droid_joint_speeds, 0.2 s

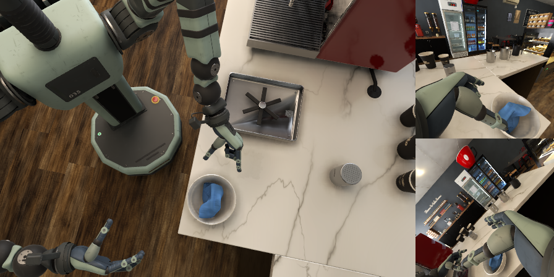R joints 135 42 23 99 -41 -15 37, 556 -88 297, -14 99 5, 97 15 -19, 81, tips 13 -10 103, 18 89 104, 3 90 105, -11 90 102. L joints 161 23 1 132 0 27 36, 526 203 174, 46 -60 -66, -80 -60 0, 59, tips 12 11 103, 13 -86 105, 6 -37 62, -8 -34 56. Torso joints 747. Camera 595 103 978, -18 12 -98, 55 83 0

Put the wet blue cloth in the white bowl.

done
